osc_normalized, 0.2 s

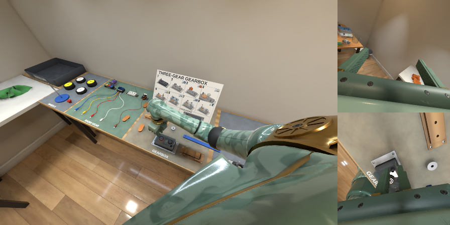R 436 -178 62, -1 1 -100, 39 -92 -1, 19. L 222 635 610, 32 95 -7, 91 -28 29, 110. Base. Head -31 48. Camera 106 -41 640, 57 -34 -75, -52 -85 0

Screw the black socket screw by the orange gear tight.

[-0.002, 0.002, -0.002, 0.000, 0.000, 0.000, 1.00, 0.000, 0.000, 0.000, 0.000, 0.000, 0.000, -1.00, 0.000, 0.000, 0.000, 0.000, 0.000]
